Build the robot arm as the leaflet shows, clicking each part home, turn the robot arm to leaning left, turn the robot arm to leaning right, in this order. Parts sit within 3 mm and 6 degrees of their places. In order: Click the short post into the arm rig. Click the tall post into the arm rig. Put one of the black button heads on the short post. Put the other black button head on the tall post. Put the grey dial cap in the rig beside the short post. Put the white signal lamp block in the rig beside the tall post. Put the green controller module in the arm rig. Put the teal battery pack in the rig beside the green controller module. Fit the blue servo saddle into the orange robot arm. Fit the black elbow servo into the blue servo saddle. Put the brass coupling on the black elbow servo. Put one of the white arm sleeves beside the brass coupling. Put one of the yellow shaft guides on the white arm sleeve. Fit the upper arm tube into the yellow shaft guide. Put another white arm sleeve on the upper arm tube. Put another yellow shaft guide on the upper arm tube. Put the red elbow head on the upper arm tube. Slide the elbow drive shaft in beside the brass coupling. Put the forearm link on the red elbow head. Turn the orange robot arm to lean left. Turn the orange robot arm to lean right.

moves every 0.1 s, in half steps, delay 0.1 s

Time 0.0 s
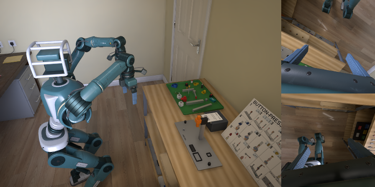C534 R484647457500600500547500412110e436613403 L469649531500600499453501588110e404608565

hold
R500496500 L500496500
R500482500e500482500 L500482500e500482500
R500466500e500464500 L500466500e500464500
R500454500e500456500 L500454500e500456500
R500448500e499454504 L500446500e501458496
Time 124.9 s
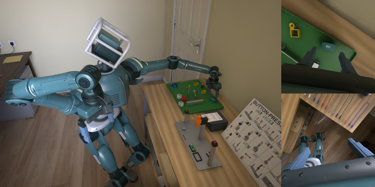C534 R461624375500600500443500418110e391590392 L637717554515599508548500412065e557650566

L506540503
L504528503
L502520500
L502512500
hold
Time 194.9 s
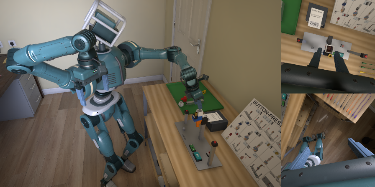C534 R456604400500600500443500418110e386571418 L577661456534594506520499402037e552615526

L548478586499492504500
L551480592501492504500
L550484594501492504500
L548496596499490504500
L544508597499492504500
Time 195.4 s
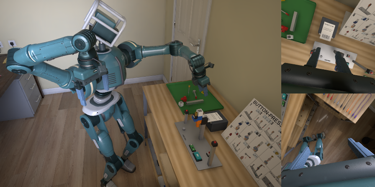C534 R456604400500600500443500418110e386571418 L590656480530595508527499404044e558614546

L539522600499492504500
L533534597499492504500
L530544595499490504500
L528548594502490502500
L526548594500492502500
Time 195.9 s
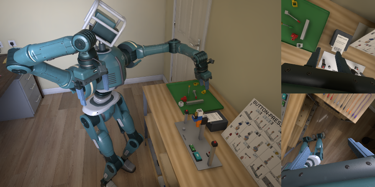C534 R456604400500600500443500418110e386571418 L600666510526596510536499407044e558620574

L528548594499492504500
L528548592499492504500
L528548592499490504500
L528550594499490504500
L528550592499492504500e477508551
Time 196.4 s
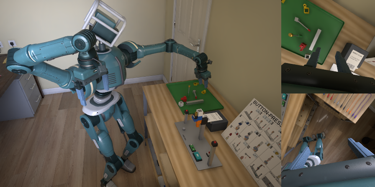C534 R456604400500600500443500418110e386571418 L607678533522597510543500410044e554624588

L529554588499492504500e481504539
L532556585498492502500
L534560585498492502500
L534562583499490504500
L535566579499490504500
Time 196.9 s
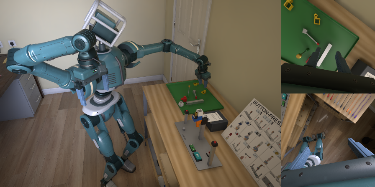C534 R456604400500600500443500418110e386571418 L616694558518598510550500414044e549627599

L537566578498492502500
L537566576498492502500
L534562571500492502500
L526550558500494502500
L521536542500496502500
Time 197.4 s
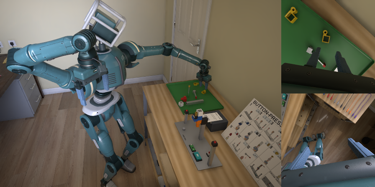C534 R456604400500600500443500418110e386571418 L625713580514598510558500418044e550635595

L510518522500498500500
L503506507
hold
hold
L506522501
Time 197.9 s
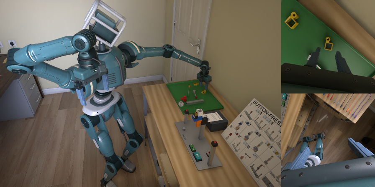C534 R456604400500600500443500418110e386571418 L627715583514598510558500419044e550636594

L510544502500498500500
L508546501
L506538503
L503528505
L502520502
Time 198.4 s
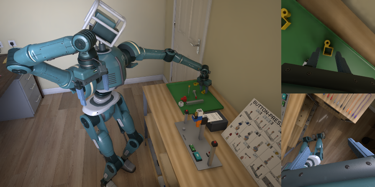C534 R456604400500600500443500418110e386571418 L629726584514598511559500419044e552643587

L502512500
hold
hold
L500500500502500500460
L500500502502500500460
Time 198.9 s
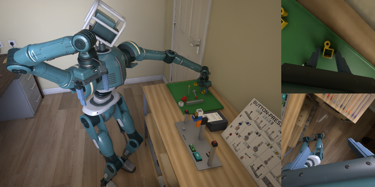C534 R456604400500600500443500418110e386571418 L629727584514598511559501419044e552644585

L500500500500500500460
hold
hold
L500500500500500500462
hold
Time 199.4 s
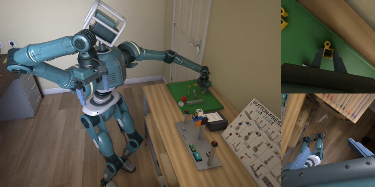C534 R456604400500600500443500418110e386571418 L629727584514598511559501419026e552644585

hold
L500496500
L500480500
L500462500
L500452500
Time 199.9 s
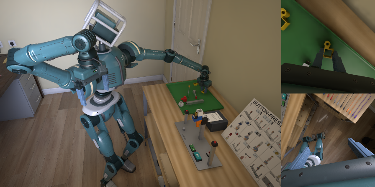C534 R456604400500600500443500418110e386571418 L629724584514598511559501419026e552643586

L500454502
L500472500
hold
hold
hold
L496488491500510500500
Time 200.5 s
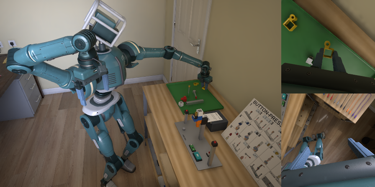C534 R456604400500600500443500418110e386571418 L629717584514598511559501419026e552638591

L491476480500520500500
L487468471500528500500
L484462465500534500500
L484458463500536500500
L484458463500536500500
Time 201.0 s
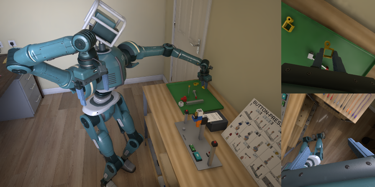C534 R456604400500600500443500418110e386571418 L626709577517598508538501408026e549633597

L482460462500536500500
L482458462500538500500
L482456462500538500500
L483458460500536502500
L482458462500538502500
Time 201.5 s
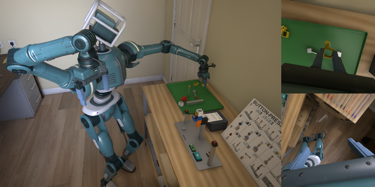C534 R456604400500600500443500418110e386571418 L621697566518598502504501400026e547629601

L482460462500538500500
L483458460500538500500e499482504
L482458462500536500500
L484458463500536500500
L482460462500538502500
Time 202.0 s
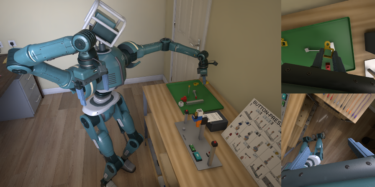C534 R456604400500600500443500418110e386571418 L616686556518598495468501405026e546626602

L483458460500538502500
L483458460500536500500
L483460460500536500500
L485462461500538500500
L483464458500538500500
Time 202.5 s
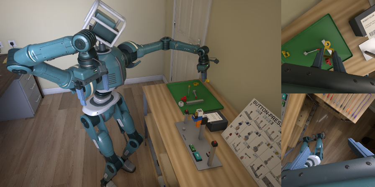C534 R456604400500600500443500418110e386571418 L612675546515598490440501420026e547624601

L484466454500536500500
L484468452500536500500
L484470452500536500500
L484472450500538502500
L486478453500534502500
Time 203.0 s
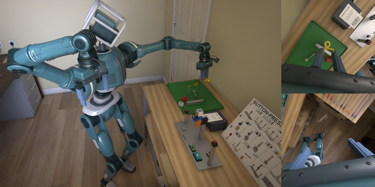C534 R456604400500600500443500418110e386571418 L607665532510598485414501449026e551621593

L491488470500520500500
L496496489
hold
hold
L496494477500516500500
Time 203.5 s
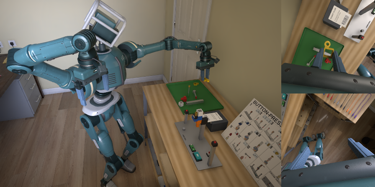C534 R456604400500600500443500418110e386571418 L606663527508598484408501461026e553621591

L488486453500532500500
L486484443500538500500
L486484443500538500500
L488486445500538500500
L486488445500538500500
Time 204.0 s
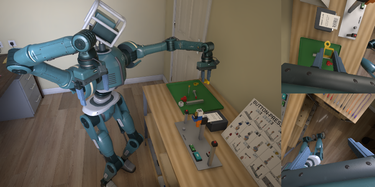C534 R456604400500600500443500418110e386571418 L603660516503598482401500486026e556620583

L486488445500536500500
L486488445500536500500
L486488445500538500500e507484450
L486490445500536500500e505486450
L486492443498536500500
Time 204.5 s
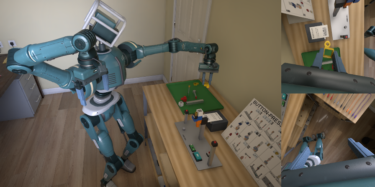C534 R456604400500600500443500418110e386571418 L599657500496598482403500522026e559617569

L484496442500538498500
L482498444500538498500
L482500444500536500500
L482504444500536500500
L481508446500536500500
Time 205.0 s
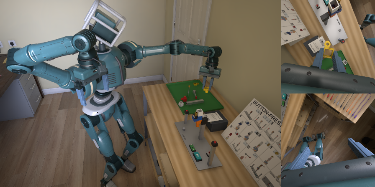C534 R456604400500600500443500418110e386571418 L595655484491598485416501555026e559616554

L479510447500536500500
L479512447500536500500
L477514445500538500500
L479514447500538500500
L479516447500536498500
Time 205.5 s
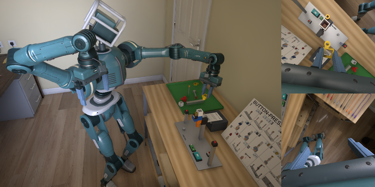C534 R456604400500600500443500418110e386571418 L589658469485598489441500581026e556616537

L479516447500536498500
L479514447500536500500
L480514452500534500500
L485512461500528500500
L487508469500522500500
